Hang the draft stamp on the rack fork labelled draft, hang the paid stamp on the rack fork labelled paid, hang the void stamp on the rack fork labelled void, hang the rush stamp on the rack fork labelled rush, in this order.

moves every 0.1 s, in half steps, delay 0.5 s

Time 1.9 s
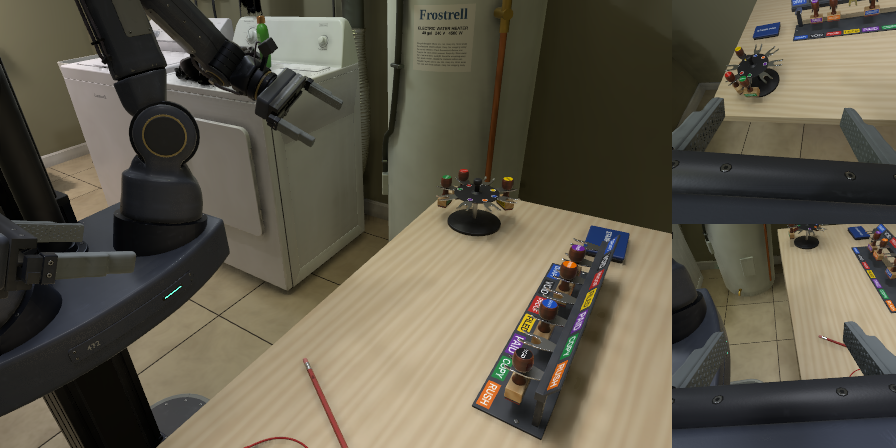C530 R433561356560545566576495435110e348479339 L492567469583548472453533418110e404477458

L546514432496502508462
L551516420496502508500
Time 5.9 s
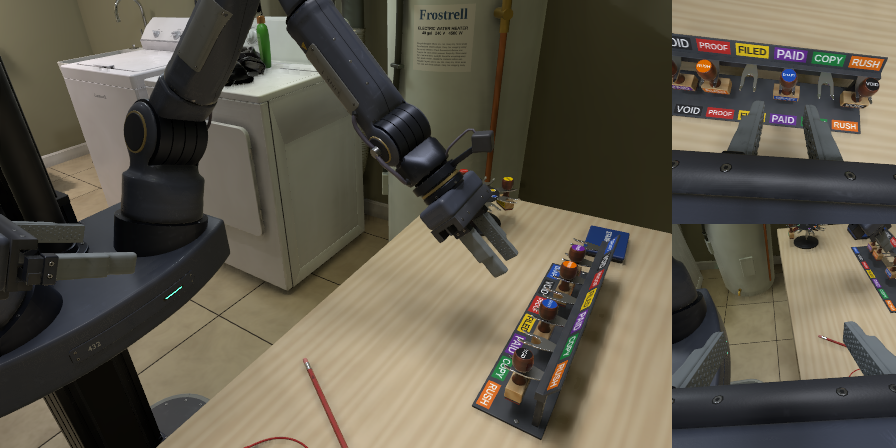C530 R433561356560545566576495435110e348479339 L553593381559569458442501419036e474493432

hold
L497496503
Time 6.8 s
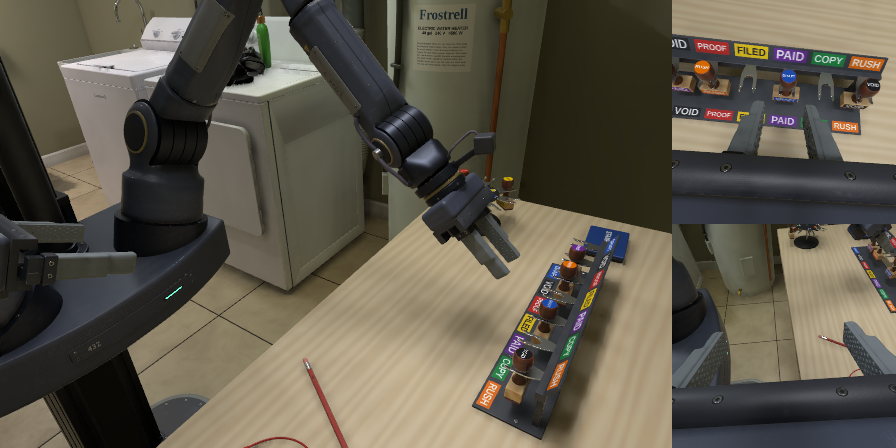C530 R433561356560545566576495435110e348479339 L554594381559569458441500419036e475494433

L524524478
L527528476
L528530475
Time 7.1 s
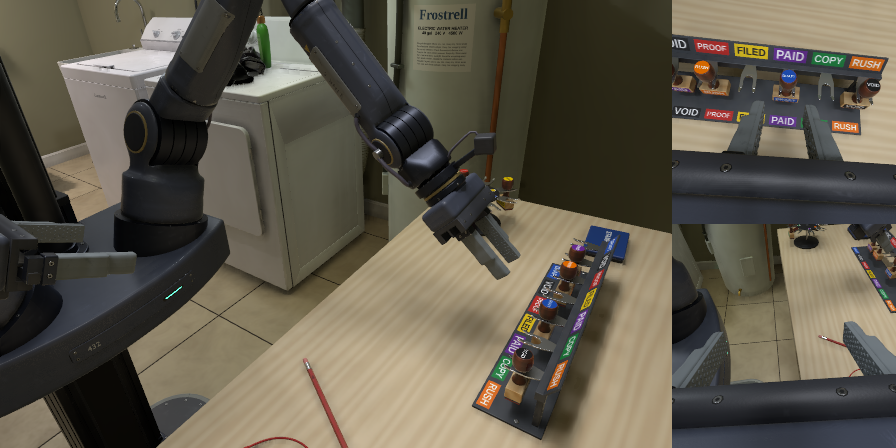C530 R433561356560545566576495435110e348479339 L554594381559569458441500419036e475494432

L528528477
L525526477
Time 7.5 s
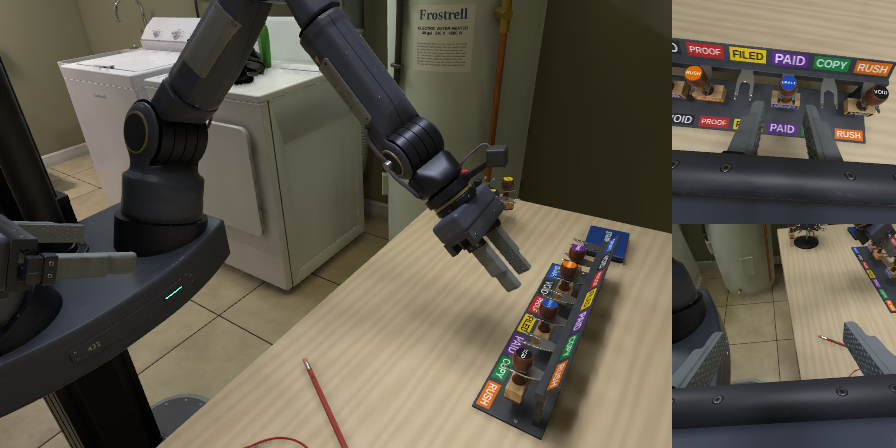C530 R433561356560545566576495435110e348479339 L558598377559569458441500419036e479498429

L508506494
hold
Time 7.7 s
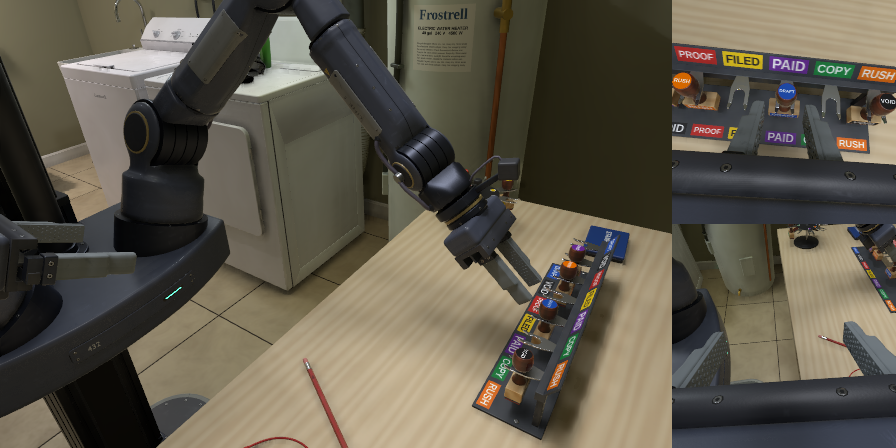C530 R433561356560545566576495435110e348479339 L561601375559569458441500419036e482502427

hold
hold
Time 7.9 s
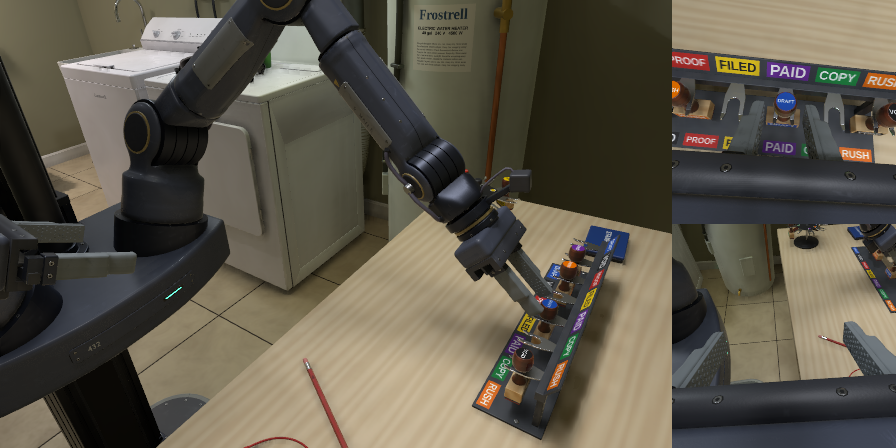C530 R433561356560545566576495435110e348479339 L564604372559569458441500419036e485506425

hold
L498498501500500500464
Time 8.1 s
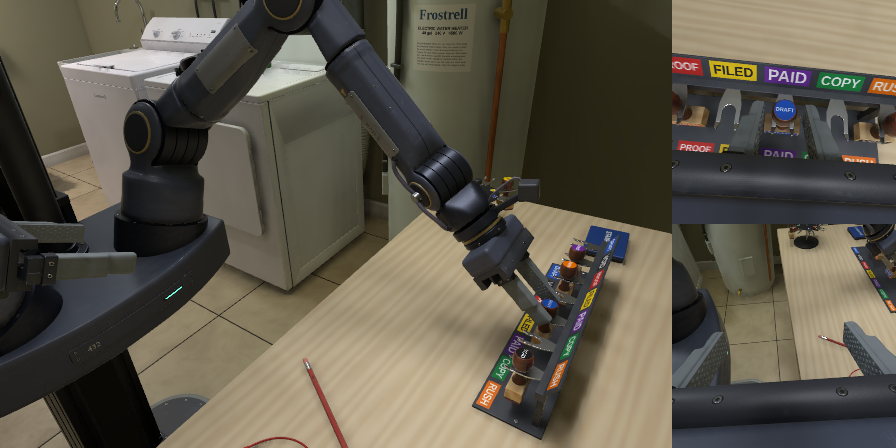C530 R433561356560545566576495435110e348479339 L566606370559569458441500419036e487508424

hold
hold
hold
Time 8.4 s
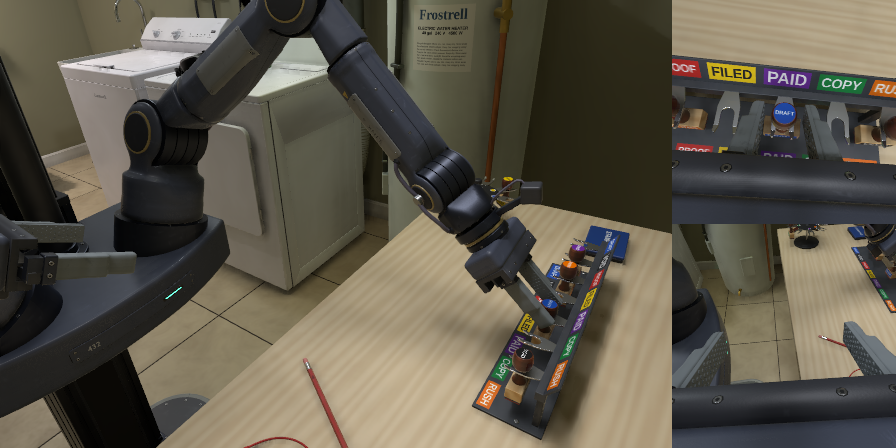C530 R433561356560545566576495435110e348479339 L566607370559569458441500419036e487509424

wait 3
L498494501
L495488504
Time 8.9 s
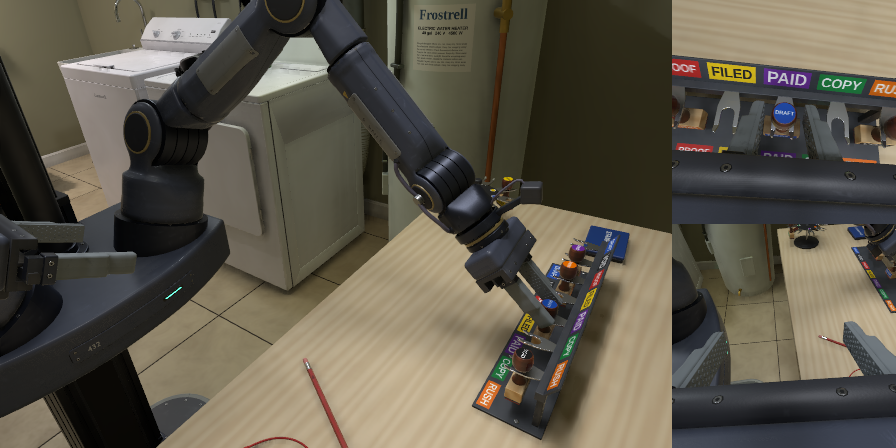C530 R433561356560545566576495435110e348479339 L566607370559569458441500419031e487509424

L488488510
L475488517
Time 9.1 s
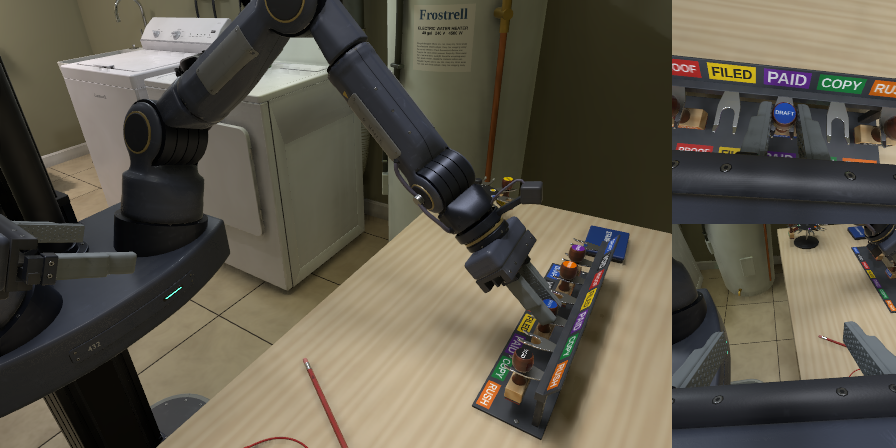C530 R433561356560545566576495435110e348479339 L566607370559569458441500419022e487509424

L465496526500498500500
L464500532
L468500546
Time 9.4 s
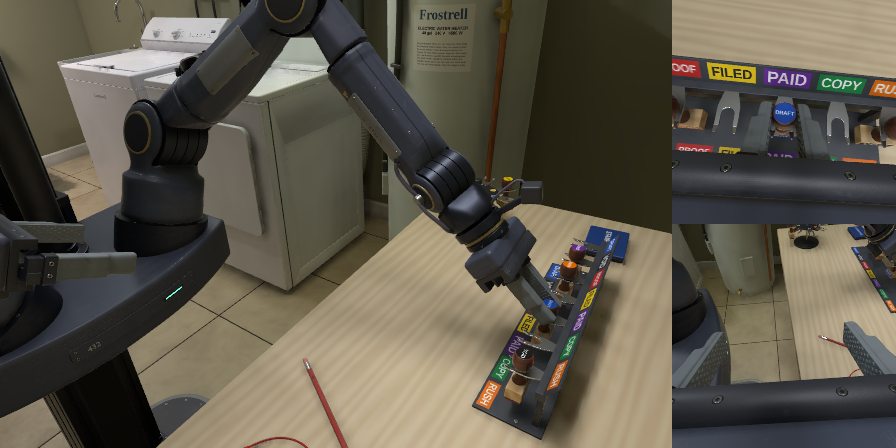C530 R433561356560545566576495435110e348479339 L566607370558569458441500419022e487509424

L481500559
L512500572
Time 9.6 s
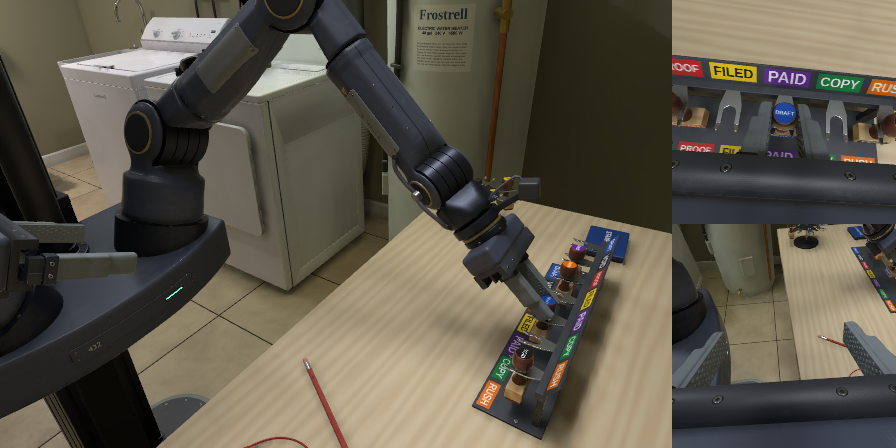C530 R433561356560545566576495435110e347479339 L565605371559569458441500419022e486507425

L539500577
L550500575
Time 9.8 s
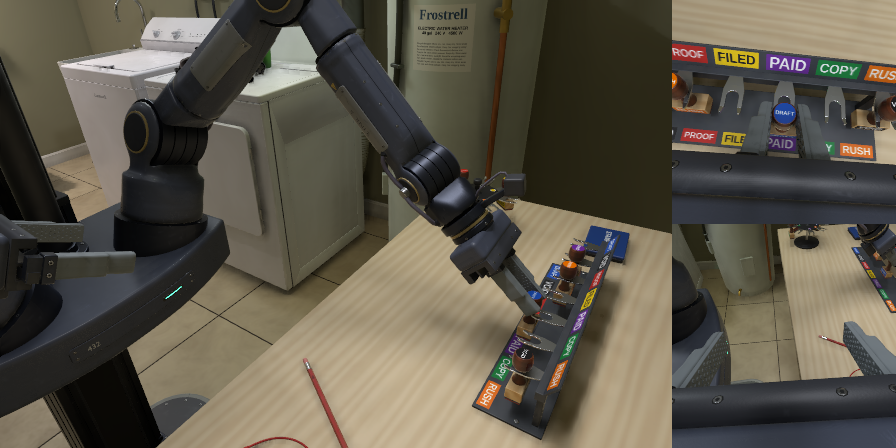C530 R433561356560545566576495435110e347479339 L561605374559569458442500419022e484505423

L547498565
L541500557
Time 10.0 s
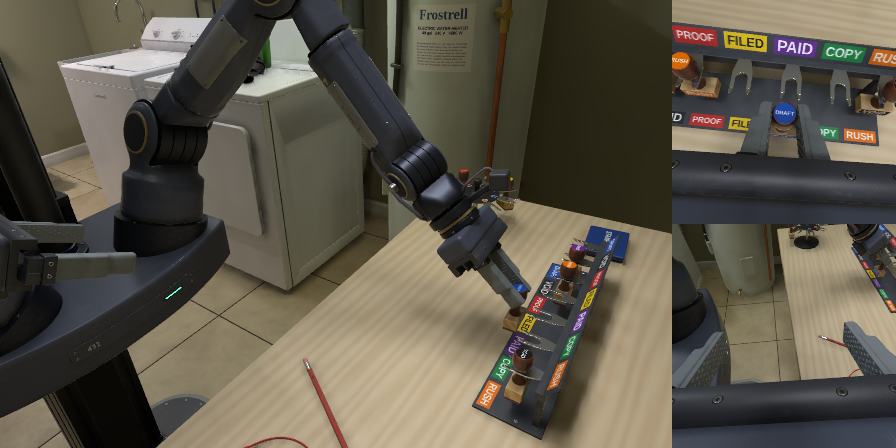C530 R433561356560545567576495435110e348479339 L558605379559569458442500419022e481502424

L538498554e525562636
L537496552e518570630
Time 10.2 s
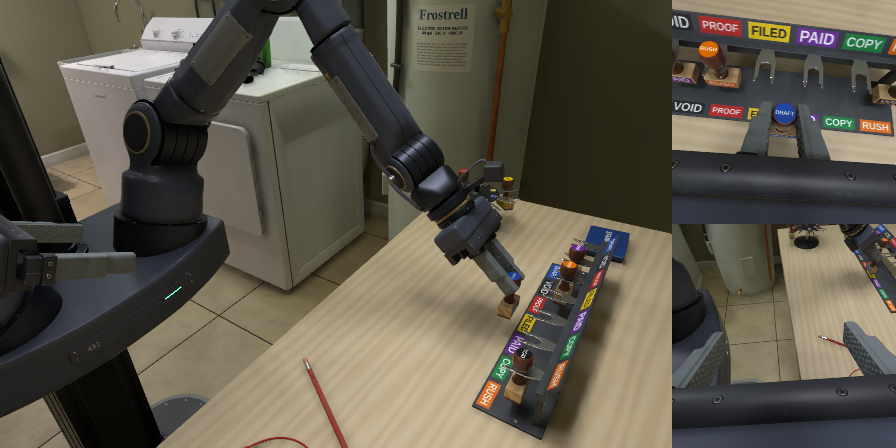C530 R433561356560545567576495435110e348479339 L560605387559569458442500419022e483502430

L537494549e511566602
L541496554e506572587
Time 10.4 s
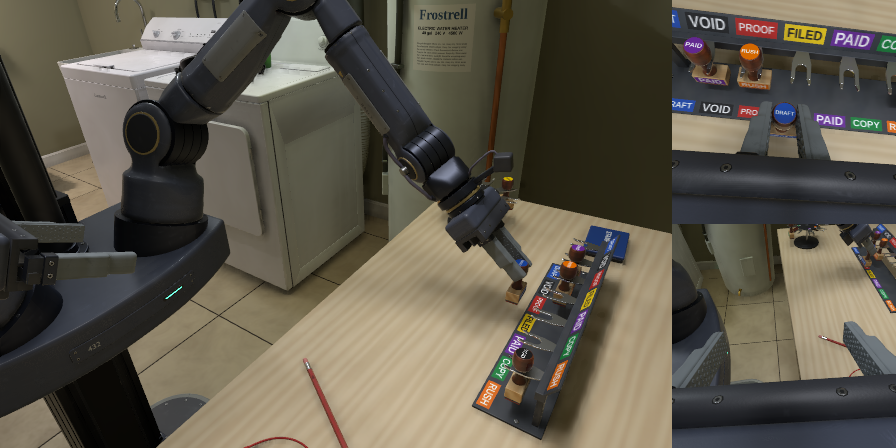C530 R433561356560545566576495435110e348479339 L566606394559569458442500419022e486504441

L553496568
L562498563
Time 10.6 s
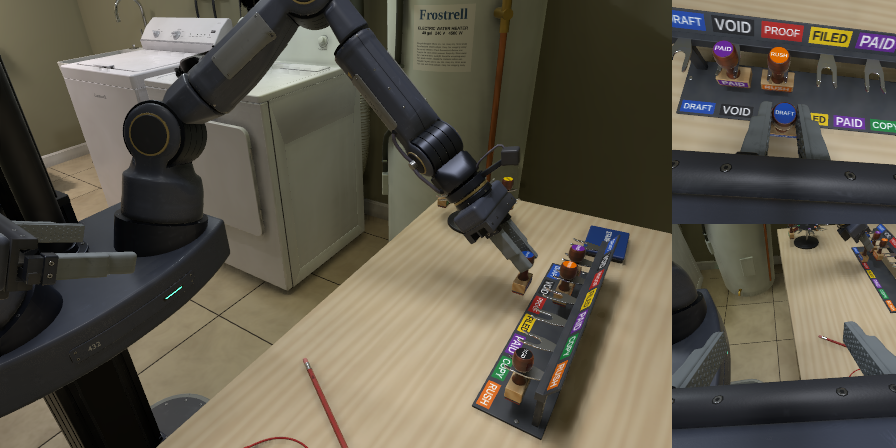C530 R433561356560545566576495435110e348479339 L570606400559569458442500419022e489508452

L561496538
L549496509
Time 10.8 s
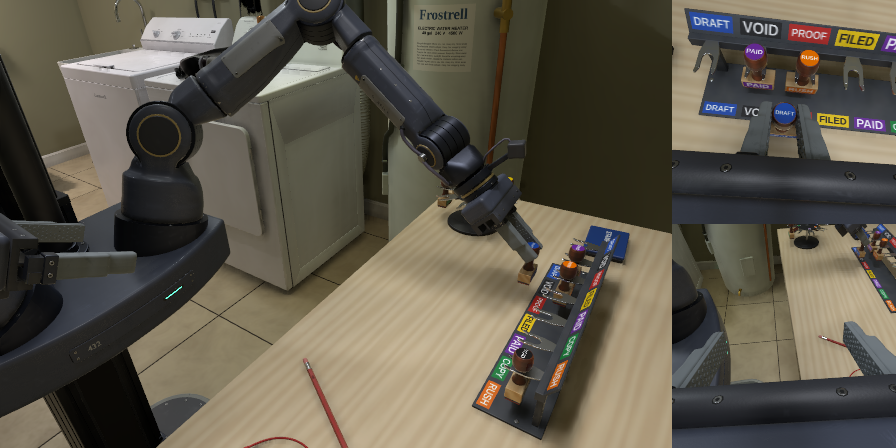C530 R433561356560545566576495435110e348479339 L574606406559569458442500419022e491515467

L534496491
L516496487
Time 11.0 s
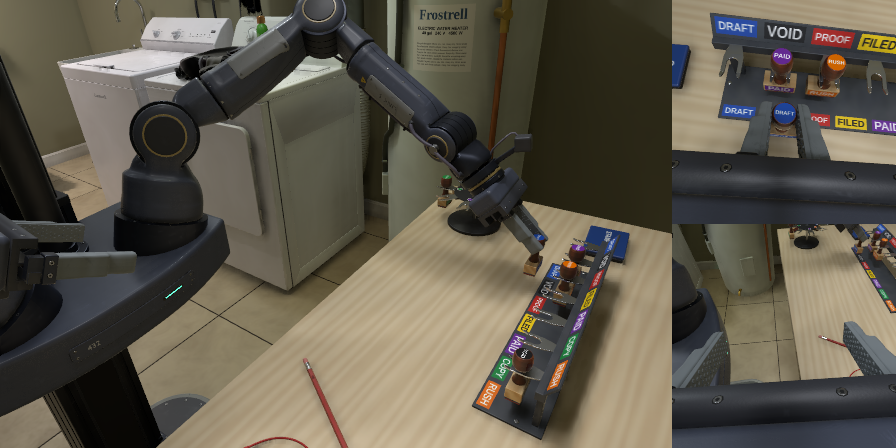C530 R433561356560545566576495435110e348479339 L579605412559570458442500419022e492522476

L505498493
hold
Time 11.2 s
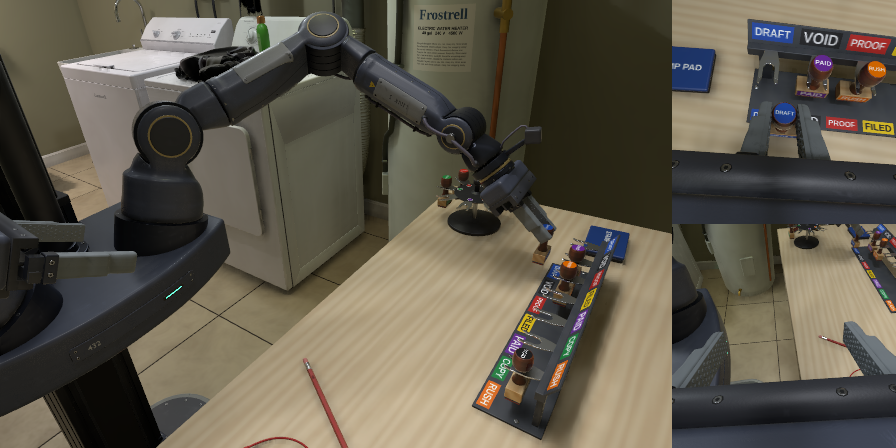C530 R433561356560545566576495435110e348479339 L586606419558569458442500419022e492532484

hold
hold
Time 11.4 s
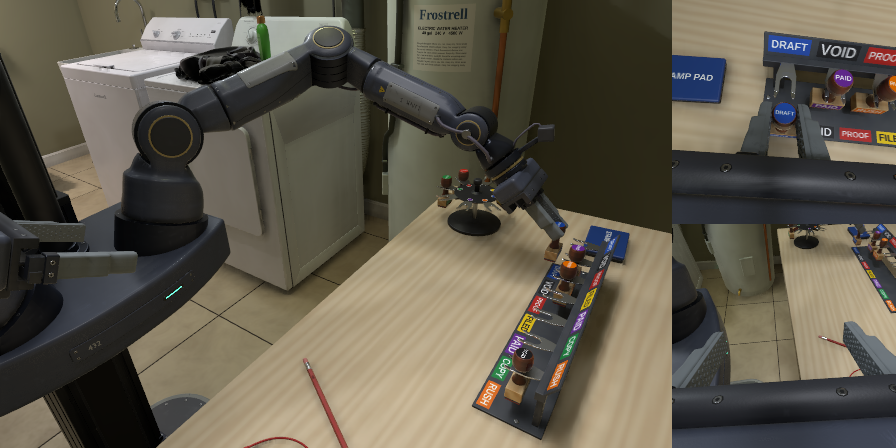C530 R434561356560545566576495435110e348479339 L591606419558569458442500419022e494538484

hold
L497496500
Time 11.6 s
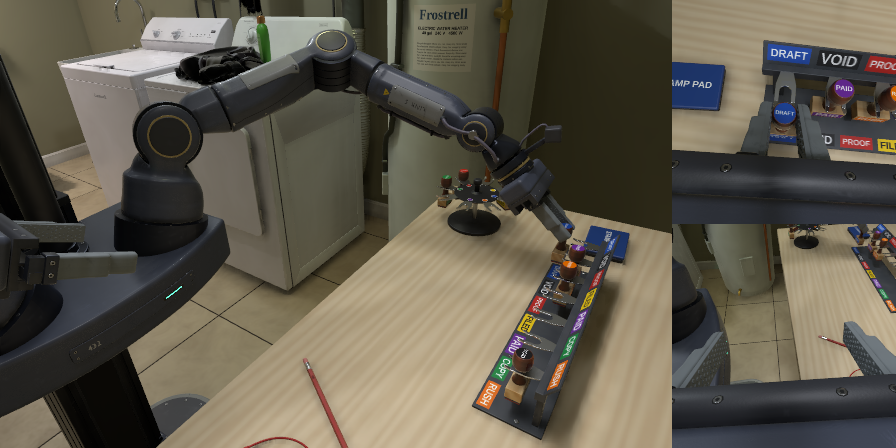C530 R434561356560545566576495435110e348479339 L593606418558569458442500419022e495540482

L497494497
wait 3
L503498495
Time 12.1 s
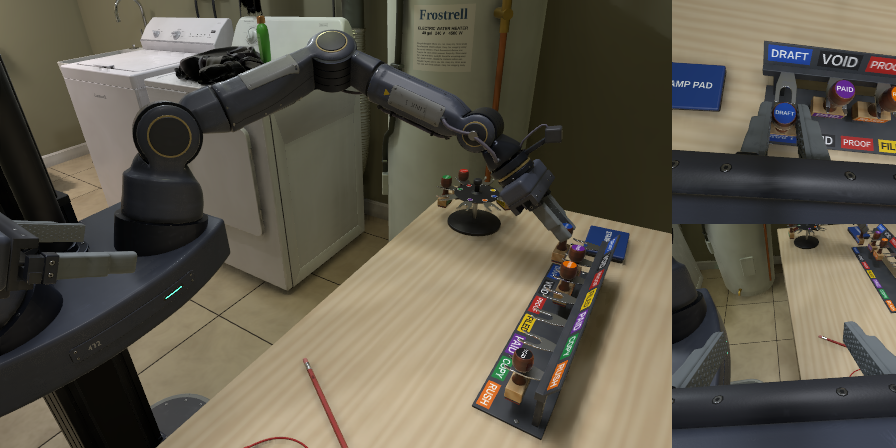C530 R433561356560545566576495435110e348479339 L593606418559569458442500419022e495540482

L510498490
L516498485
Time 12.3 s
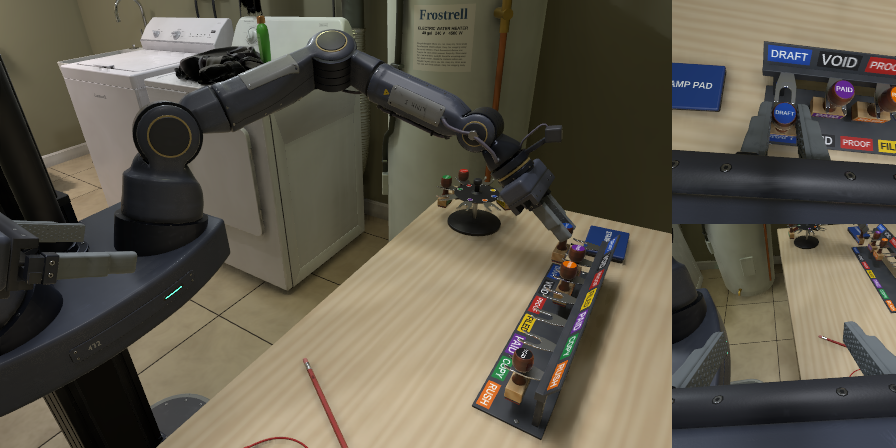C530 R433561356560545566576495435110e348479339 L593605418559569458442500419022e495539482

L519500485
L517500486
L513500487
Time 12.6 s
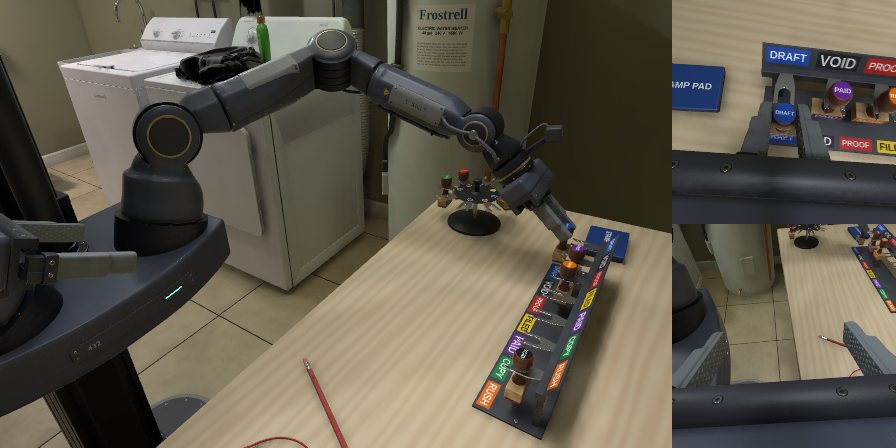C530 R433561356560545566576495435110e348479339 L593605417559569458442500419022e495539482

L507502492
L502504496
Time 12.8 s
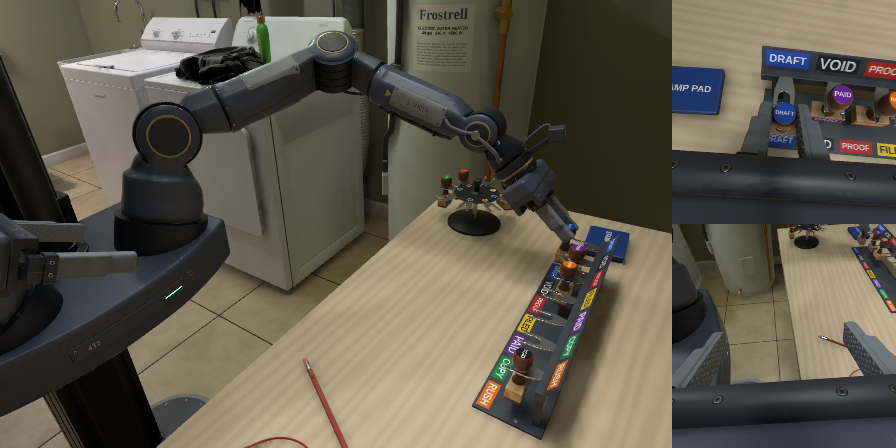C530 R433561356560545566576495435110e348479339 L594605416559569458442500419022e496540481

hold
hold
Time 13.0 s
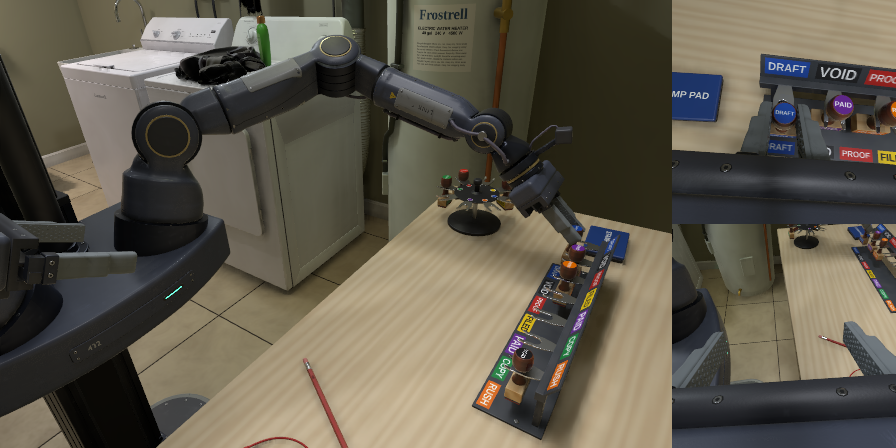C530 R433561356560545566576495435110e348479339 L596605415559569458442500419022e498542478

hold
hold
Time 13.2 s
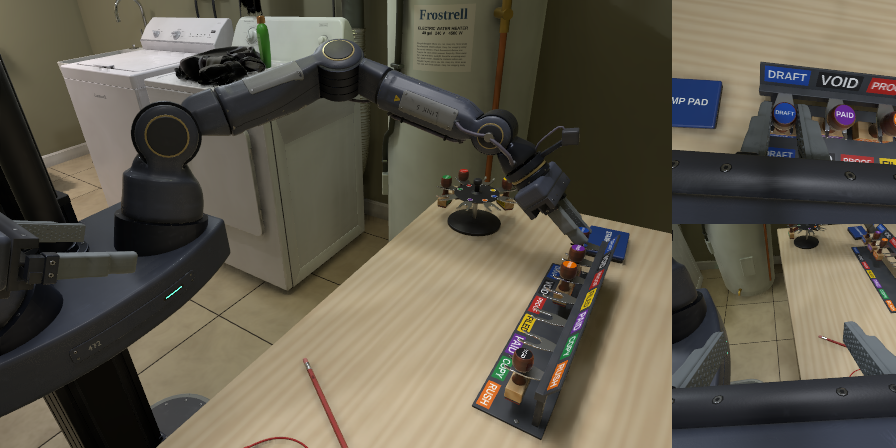C530 R433561356560545566576495435110e348479339 L598606414559569458442500419022e499543477

L497500500500500500514
hold
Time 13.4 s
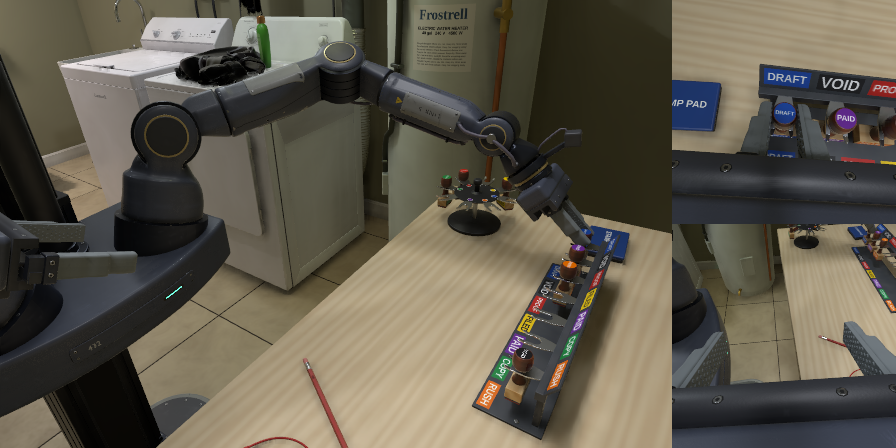C530 R433561356560545566576495435110e348479339 L599606413559569458442500419022e499544476

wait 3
L497496500
L496494501
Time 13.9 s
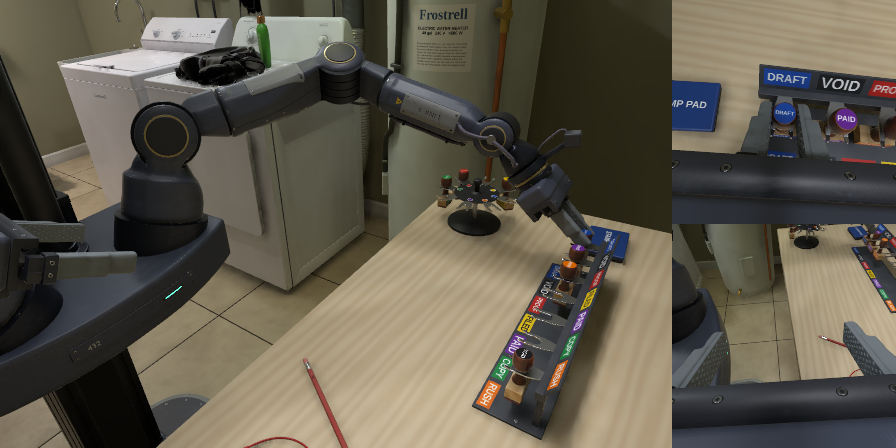C530 R433561356560545566576495435110e348479339 L599606413559569458442500419022e499544476

L491490505
L485482510
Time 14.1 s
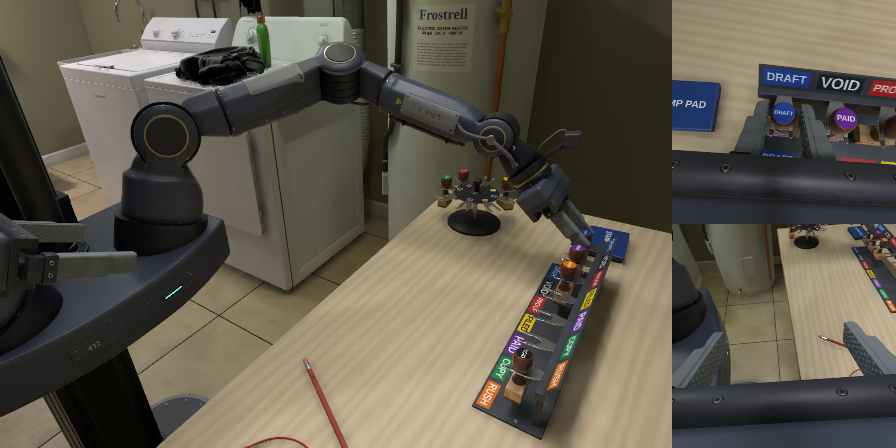C530 R433561356560545566576495435110e348479339 L599607413559569458442500419035e499544476

L475470517
L467460519
L455458508
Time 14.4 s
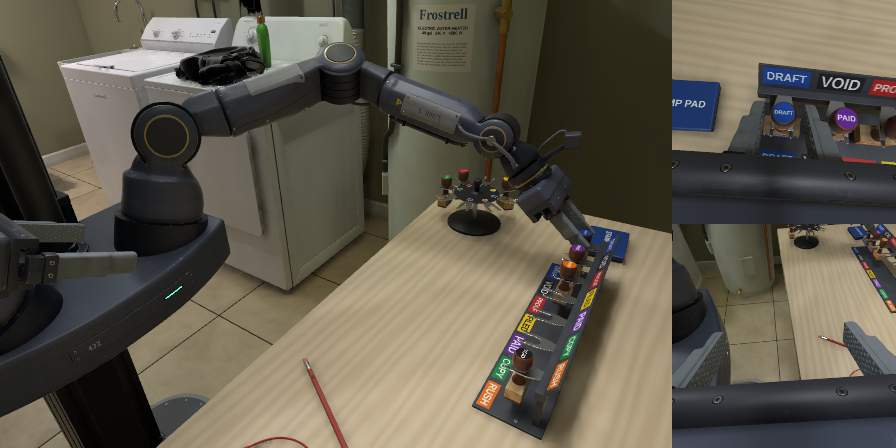C530 R433561356560545566576495435110e348479339 L599607413559569458442500419036e499544476

L446464487500502500500
L447478466
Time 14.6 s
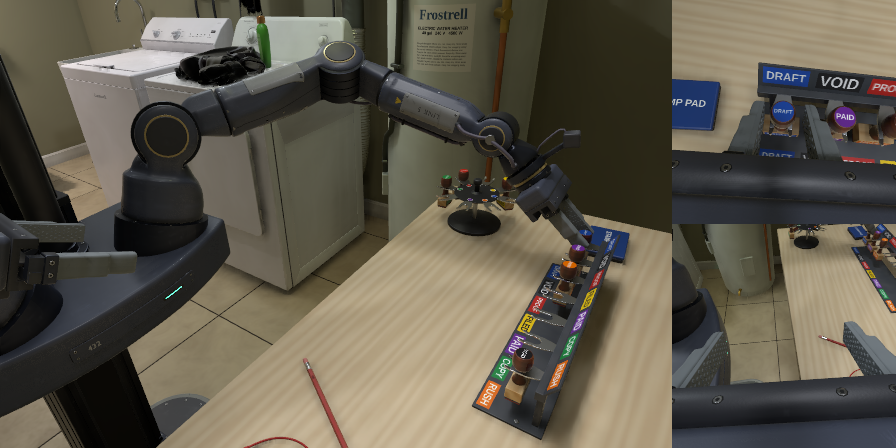C530 R433561356560545566576495435110e348479339 L598606413559569458442500419036e499543477

L459492453
L480506459
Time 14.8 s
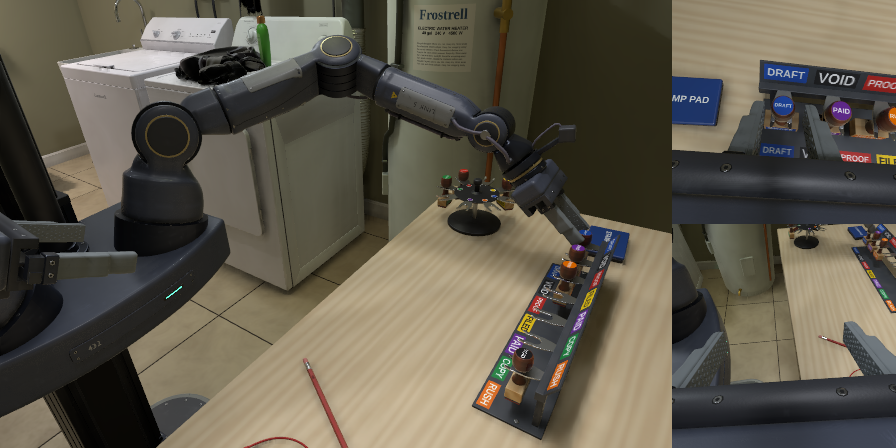C530 R433561356560545566576495435110e348479339 L597604414559569458442500419036e497540479

L497512474501502502500
L501508489
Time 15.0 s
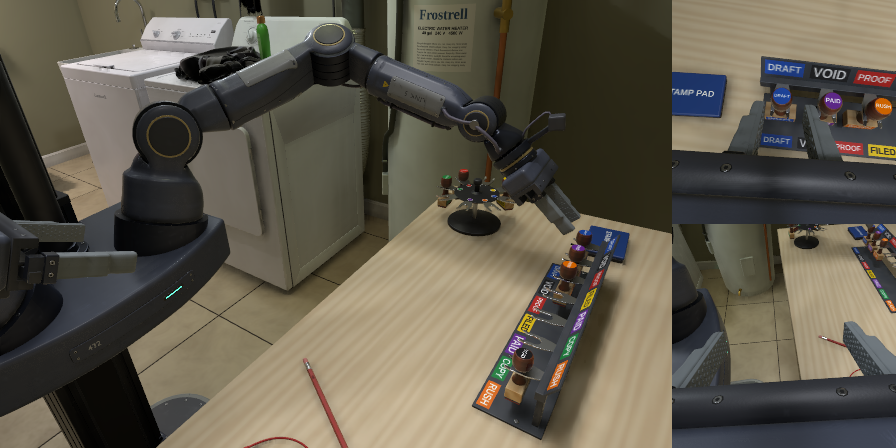C530 R433561356560545566576495435110e348479339 L592599416559569458442500419036e494535482

hold
hold
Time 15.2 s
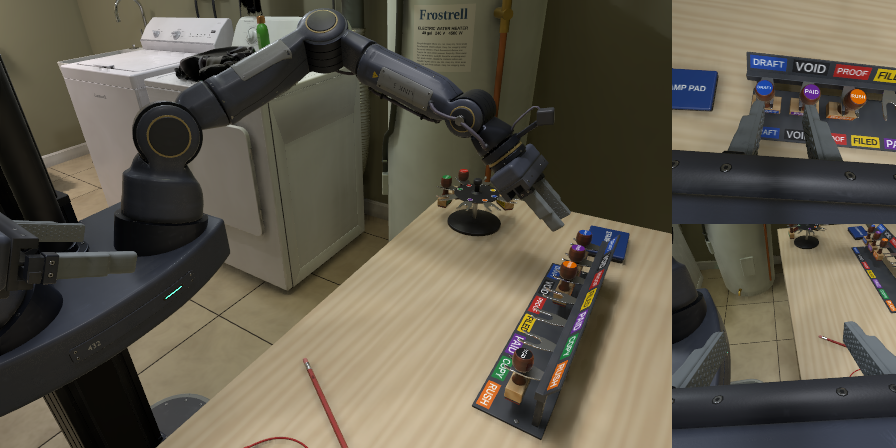C530 R433561356560545566576495435110e348479339 L586597413559569458441500419036e492529481

hold
L505506496
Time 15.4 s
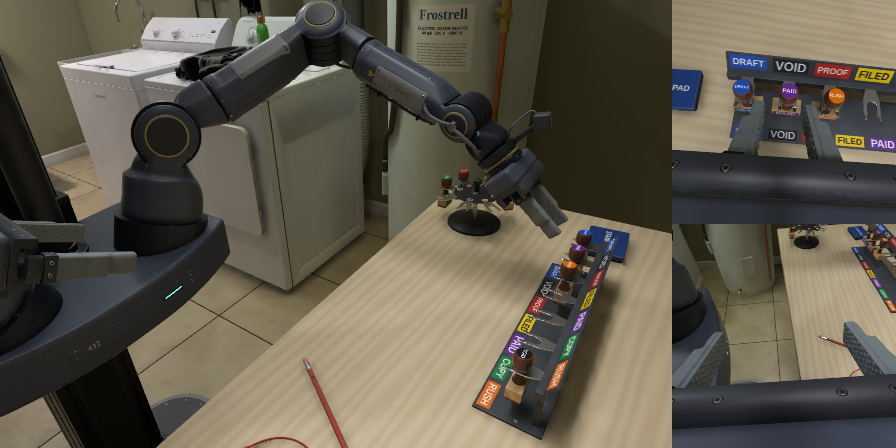C530 R433561356560545566576495435110e348479339 L584597409559569458441500419036e492527478

L512514490
L520524484
